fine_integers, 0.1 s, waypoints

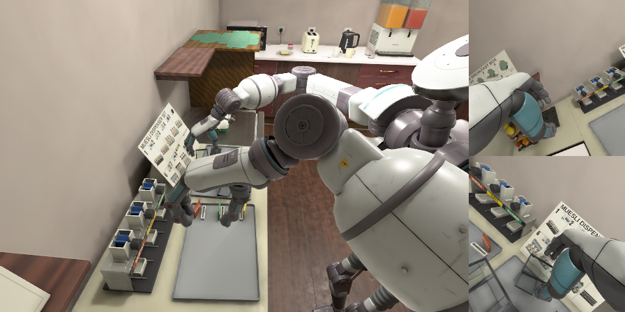R 688 -466 180, 1 0 -100, 100 -1 1, 78, tips 21 9 154, 33 107 155, 9 107 154. L 716 187 491, 16 -3 -99, -97 20 -16, 50, tips 21 -23 153, 34 -93 154, 9 -93 154. Base. Camera 727 517 867, -15 -79 -59, -98 18 1
68814,-46613,18022,22283,22097,75,7754,2135,929,15357,3347,10709,15463,916,10736,15445,71617,18683,49110,-19112,23551,-1904,4967,2131,-2290,15268,3386,-9297,15425,863,-9299,15441,0,0,0

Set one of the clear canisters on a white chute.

69471,-47082,17298,22347,22074,12,7769,2146,944,15354,3397,10642,15461,913,10683,15453,71590,18623,49109,-19054,23536,-1893,4967,2135,-2296,15269,3389,-9301,15422,862,-9294,15445,14,-18,-3
